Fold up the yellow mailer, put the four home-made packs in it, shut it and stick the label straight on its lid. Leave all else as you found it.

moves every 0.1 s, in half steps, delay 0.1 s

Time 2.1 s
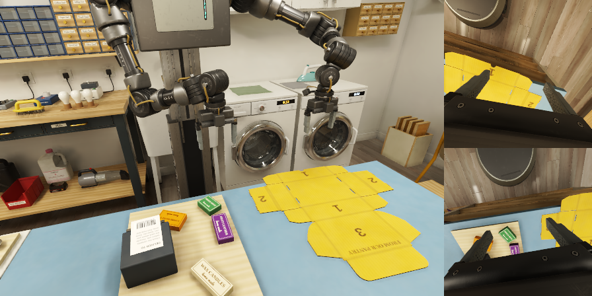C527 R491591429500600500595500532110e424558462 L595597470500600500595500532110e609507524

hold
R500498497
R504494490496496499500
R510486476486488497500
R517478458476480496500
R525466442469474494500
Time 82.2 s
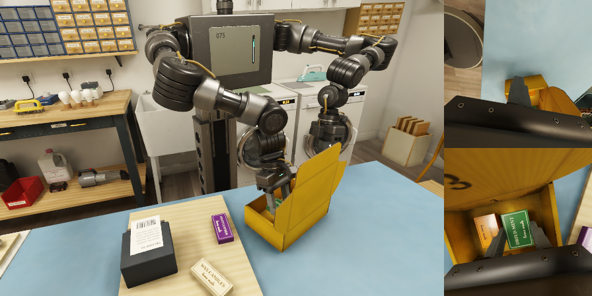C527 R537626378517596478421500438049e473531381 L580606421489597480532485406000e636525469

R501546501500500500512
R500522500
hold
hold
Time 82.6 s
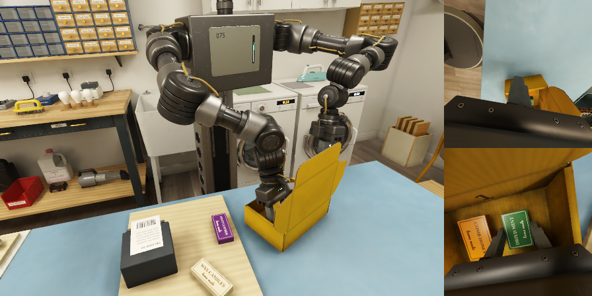C527 R537634378517596478421500438056e473535382 L580606421489597480532485406000e636525469

R500500500
hold
R501492501
R501456501
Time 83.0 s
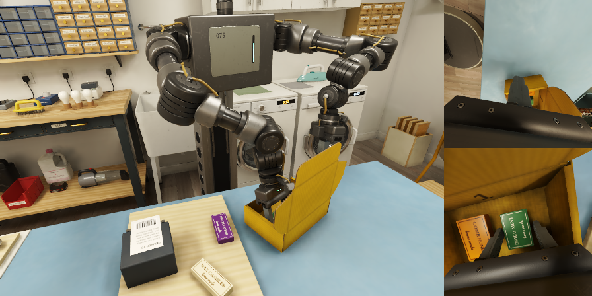C527 R537634378517596478421500438061e473535382 L580606421489597480532485406000e636525469

R500418500
R496398499e490430482
R483404497500504500500e482428481
R448434492501514501500
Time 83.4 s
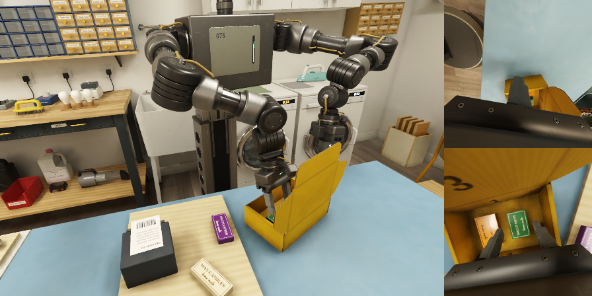C527 R536615378517596478421500439061e470522379 L580606421489597480532485406000e636525469

R410462482501524501500
R381486476501530501500
R369494475501532501500
R367496476503534500500
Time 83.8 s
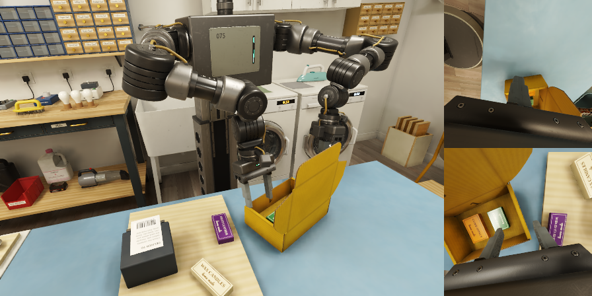C527 R513610374512596476410500456061e452518375 L580606421489597480532485406000e636525469

R374496481501532501500e393486499
R410496496501528501500
R449496511501522501500
R480498511501512501500
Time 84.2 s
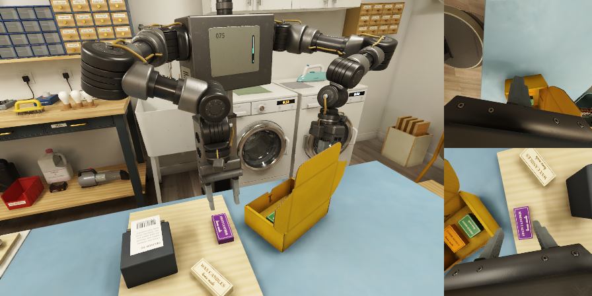C527 R494609372507596475403501475061e436517375 L580606421489597480532485406000e636525469

hold
hold
hold
hold
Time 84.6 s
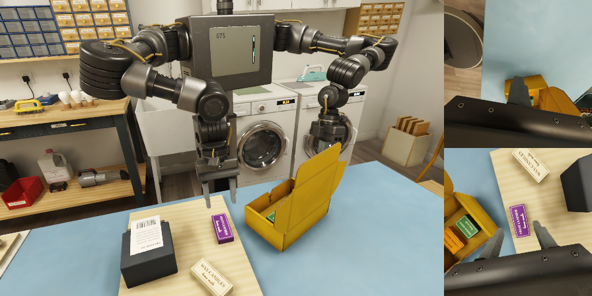C527 R493609373506597475403500477061e436516375 L580606421489597480532485406000e636525469

R500534500
R499570499500500500497
R497586497
R497580497
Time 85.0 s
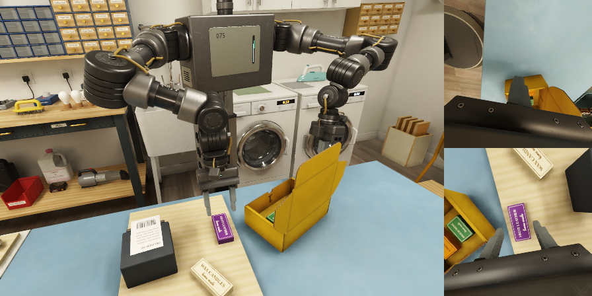C527 R493621372506597475403500477058e436525376 L580606421489597480532485406000e636525469

R499566499
R500548500
R501526501
hold
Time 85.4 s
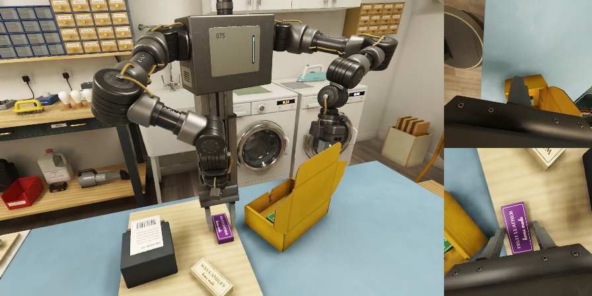C527 R493631372506597475403500477058e437532378 L580606421489597480532485406000e636525469

hold
R499498501500500500497
hold
R500500500500500500497
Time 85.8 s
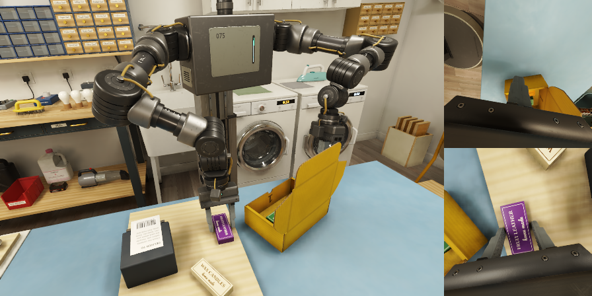C527 R493631372506597475403500476055e437532378 L580606421489597480532485406000e636525469

hold
R500500500500500500497
hold
R500500500500500500497
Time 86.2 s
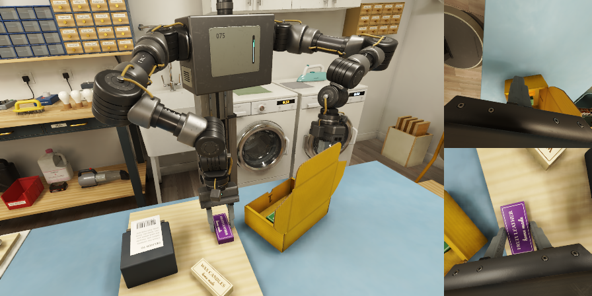C527 R493631372506597475403500476049e437532378 L580606421489597480532485406000e636525469

hold
R499500501500500500497
hold
R500500500500500500497
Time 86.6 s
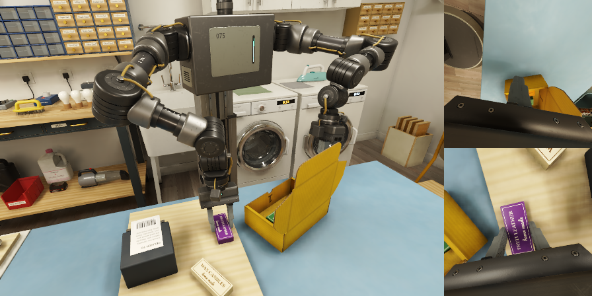C527 R493631372506597475403500476045e437532378 L580606421489597480532485406000e636525469

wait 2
R500458500500498500497e501466493
R499416499500494500500
R490396490497478500500
R492404489497462500500
